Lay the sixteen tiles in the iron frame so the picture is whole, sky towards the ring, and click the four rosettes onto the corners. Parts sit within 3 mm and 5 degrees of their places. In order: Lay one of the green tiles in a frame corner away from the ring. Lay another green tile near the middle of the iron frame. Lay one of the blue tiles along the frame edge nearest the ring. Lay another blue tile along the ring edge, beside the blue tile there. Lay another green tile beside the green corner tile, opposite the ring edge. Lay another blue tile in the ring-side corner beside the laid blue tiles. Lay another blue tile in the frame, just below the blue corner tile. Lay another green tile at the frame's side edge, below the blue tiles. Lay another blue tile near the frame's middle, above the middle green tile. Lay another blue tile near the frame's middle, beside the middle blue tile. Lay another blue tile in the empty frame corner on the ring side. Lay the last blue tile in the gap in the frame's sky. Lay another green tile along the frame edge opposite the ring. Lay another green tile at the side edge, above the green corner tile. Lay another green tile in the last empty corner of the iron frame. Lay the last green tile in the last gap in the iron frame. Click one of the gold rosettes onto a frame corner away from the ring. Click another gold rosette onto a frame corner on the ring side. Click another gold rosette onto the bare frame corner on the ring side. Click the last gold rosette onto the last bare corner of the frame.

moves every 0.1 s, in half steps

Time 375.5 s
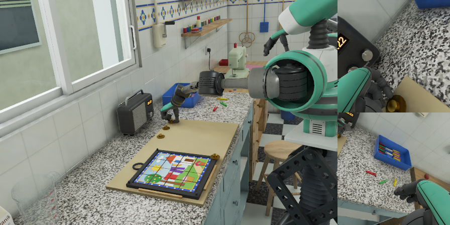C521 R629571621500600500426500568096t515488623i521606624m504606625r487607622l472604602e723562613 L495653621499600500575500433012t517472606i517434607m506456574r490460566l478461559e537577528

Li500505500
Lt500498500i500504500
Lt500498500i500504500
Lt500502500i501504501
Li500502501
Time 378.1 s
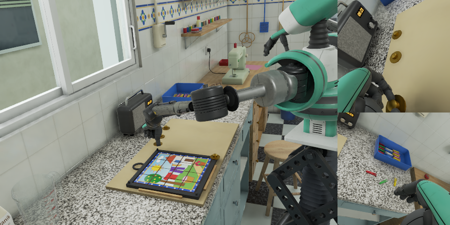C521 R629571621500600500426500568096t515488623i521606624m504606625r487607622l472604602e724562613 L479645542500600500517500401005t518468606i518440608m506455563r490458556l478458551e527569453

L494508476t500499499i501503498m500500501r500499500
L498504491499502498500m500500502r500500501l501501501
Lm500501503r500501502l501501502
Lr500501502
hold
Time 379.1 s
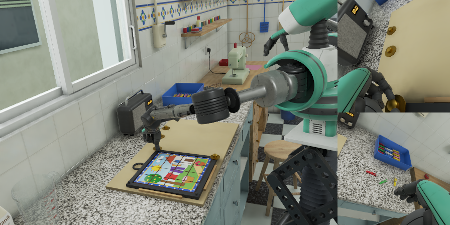C521 R629571621500600500426500568096t515488623i521606624m504606625r487607622l472604602e724562613 L479648539501600499514499401005t518468606i518439608m506456566r490458559l479459553e527570453

L500512500
L500510500
hold
Lm500500501r500500501
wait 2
L500504500
L500510500i500504498
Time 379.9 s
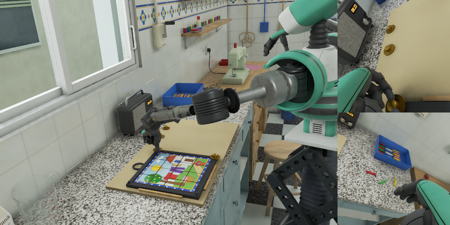C521 R629571621500600500426500568096t515488623i521606624m504606625r487607622l472604602e724562613 L479650539501600499514499401005t518468606i519440607m506456567r490458559l479459553e527571453

L500516500t499498499i500505498m500500499r500500499
L500520500500500500500t500497499m500499498r500499498l500500499
L500526500t500496499
L500532500i501506498m500499498r500499498l500499498
L500534500t500495498m500500498
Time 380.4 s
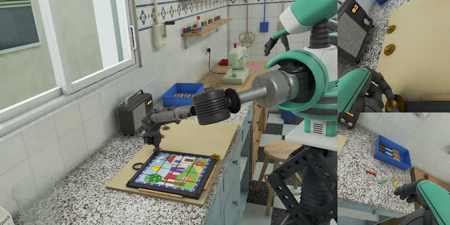C521 R630571620499600500426499568096t515488623i521606624m504606625r487607622l472604602e724562613 L479650539500600501514501401006t518468605i518440606m506455565r490457557l478459552e527572454

L502536499
L500538500m500500499r500500499
L500540500
L500542500
hold
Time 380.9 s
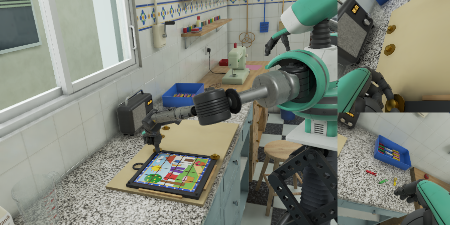C521 R631571620499600500426499568096t515488623i521606624m504606625r487607622l472604602e724562613 L479650539499600501514501401006t518468605i518439606m506455563r490457556l478458551e527572454

hold
L497514503499500498500
L500518500497500497500
L501512502
L501500502
L501494502497502500500
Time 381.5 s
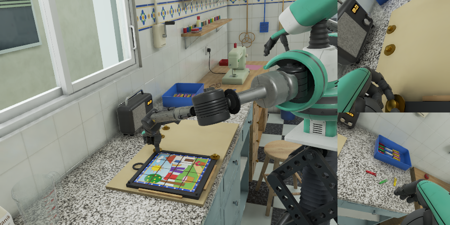C521 R630571621500600500426500568096t515488623i521606624m504606625r487607622l472604602e724562613 L479650539500600501514501401006t518468606i518440607m506455563r490457556l478458551e527572453

L500490503
Lt500494497
hold
hold
hold
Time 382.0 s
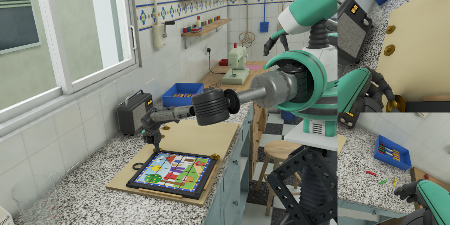C521 R629571621500600500426500568096t515488623i521606624m504606625r487607622l472604602e723562613 L479649539501600500514500401006t518468607i518440608m506455563r490457556l478458551e527571453

L500498500
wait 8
Lt500497499i500503499
Lt500501500i500500501
Li500499500
L500500500t500502499i500498499
Lt500502500i500498499
Lt500503500i500497500
Lt500503500i500496500m500500501r500500501
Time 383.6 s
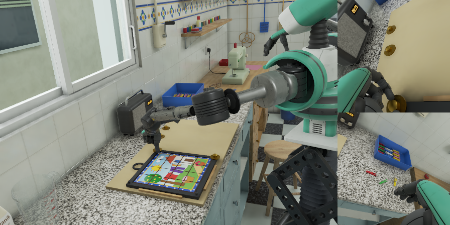C521 R629571621500600500426500568096t515488623i521606624m504606625r487607622l472604602e724562613 L479649539500600500514500401010t518471607i518437608m506455563r490457556l478458551e527571453

Lt500501500m500501505r500502503l500500503
Lm500500506r500502506l501502505
Li499499500m500500506r500501504l500501503
L502492499t499502500i499498500m500500505l500502504
L500480500m500501505r500500502l501502503
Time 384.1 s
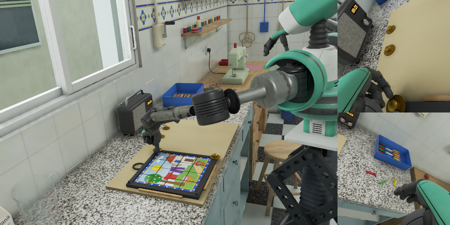C521 R629571621500600500426500568096t515488623i521606624m504606625r487607622l472604602e724562613 L479649539501600500514499401014t518473607i517433608m506456571r490459561l478460556e527571453

L501468510500496500500l501501503
L503460524500492500500r500500502
L507466547500486500500r500500502l500500501
L510482571500478500500r500500502l500500501
L512494593500470500500r500500502
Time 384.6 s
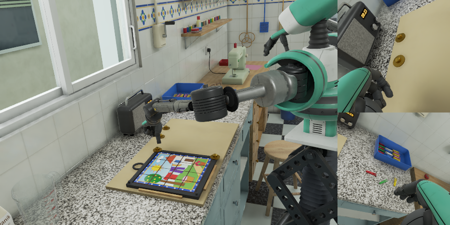C521 R629571621500600500426500568096t515488623i521606624m504606625r487607622l472604602e724562613 L480642548501600500523499403016t517475607i517432608m506457574r490460565l479461559e526569456

L514498610500464500500e475484578
L517498619500462500500e475478596
L516500621498460501500e482484604
L515500620498460501500e488494614
L515500620501460502500e498498613
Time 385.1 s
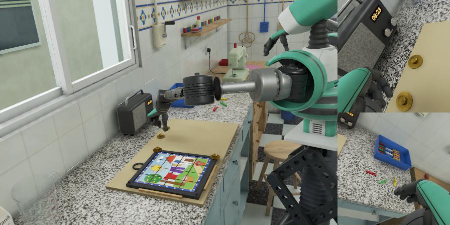C521 R629571621500600500426500568096t515488623i521606624m504606625r487607622l472604602e724562613 L484642574501600499551498414016t517475607i517432608m506457574r490459566l479461559e521566480

L514508613501464502500e507506617
L513524600501466502500e516514612
L509528580501474502500
L506524556500480500500
L502514530500488500500
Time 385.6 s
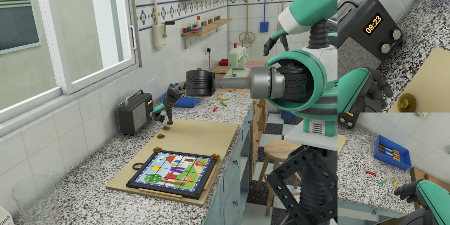C521 R629571621500600500426500568096t515488623i521606624m504606625r487607622l472604602e724562613 L487646600501600499573499432016t517475607i517432608m506457574r490459566l479461559e525569505

L502506511
hold
hold
L500502497
L500514497
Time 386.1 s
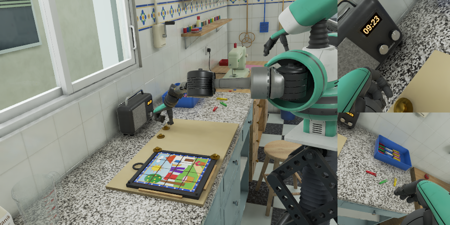C521 R629571621500600500426500568096t515488623i521606624m504606625r487607622l472604602e724562613 L487647602501600500575499434016t517475607i517432608m506457574r490459566l479461559e525570507

L502528499
L502530499500502503500
L500526500
L500516500500500500500
L500510500t500497500i500503500
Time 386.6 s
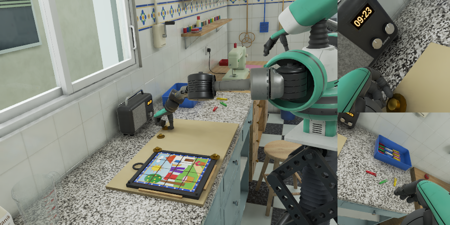C521 R629571621500600500426500568096t515488623i521606624m504606625r487607622l472604602e724562613 L487653601499600499574500433016t517475607i517432608m506457574r490459566l479461559e526573508

Lt501495499i501505500
hold
Li500505501
Lt500498500i500504500
L502504499i501504500
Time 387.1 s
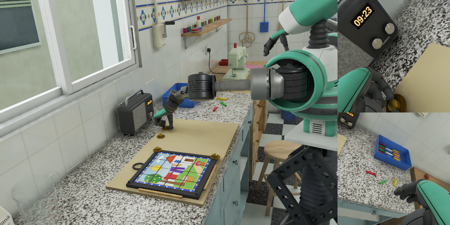C521 R629571621500600500426500568096t515488623i521606624m504606625r487607622l472604602e724562613 L487653602500600500574500433008t518470606i518438608m506457574r490459566l479461559e526573508

Lt500503500i501505500
Lt500501500i500501500
Lt500497499i500502499m500500499r500500499l500500499
Lt500494498i500504498m500500497r500500497l501500497
Lt501494498
